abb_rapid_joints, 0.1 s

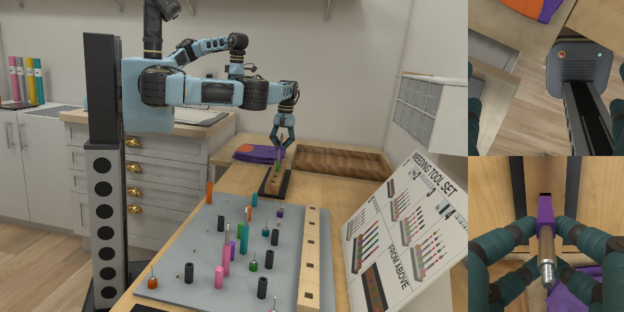R joints 89 6 -90 61 89 -89 -100, 547 -4 132, 0 0 -100, -90 43 0, 9, tips 19 -12 130, 19 13 131, -19 6 128, -19 -6 128. L joints 131 59 -107 115 -63 98 -35, 393 225 299, 0 0 -100, 0 -100 0, 112, tips 19 66 131, 19 -66 131, -19 -66 131, -19 66 131. Torso joints 623. Base. Camera 84 -1197 466, 21 93 -29, 98 -20 6
T_ROB_R: MoveAbsJ [89.1,6.3,-89.9,61.1,89.1,-89.3,-99.5], vmax, fine, tool0;
T_ROB_R: g_MoveTo 8.8;
T_ROB_R: Set_thumb [18.6,-12.5,130.5];
T_ROB_R: Set_index [18.6,12.5,130.7];
T_ROB_R: Set_middle [-18.6,6.1,128.3];
T_ROB_R: Set_ring [-18.6,-6.0,128.4];
T_ROB_L: MoveAbsJ [131.4,58.7,-107.0,115.4,-63.1,98.1,-34.6], vmax, fine, tool0;
T_ROB_L: g_MoveTo 111.7;
T_ROB_L: Set_thumb [18.6,66.1,131.0];
T_ROB_L: Set_index [18.6,-66.1,131.0];
T_ROB_L: Set_middle [-18.6,-66.1,131.0];
T_ROB_L: Set_ring [-18.6,66.1,131.0];
Set_torso [623.2];
Set_base [0.0,0.0,0.0];

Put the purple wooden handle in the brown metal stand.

T_ROB_R: MoveAbsJ [88.2,6.3,-90.3,61.2,88.5,-88.5,-99.4], vmax, fine, tool0;
T_ROB_R: g_MoveTo 0.0;
T_ROB_R: Set_thumb [18.6,-4.4,127.5];
T_ROB_R: Set_index [18.6,-1.5,124.7];
T_ROB_R: Set_middle [-18.6,0.0,125.3];
T_ROB_R: Set_ring [-18.6,0.0,125.4];
Set_base [-0.1,0.0,0.0];
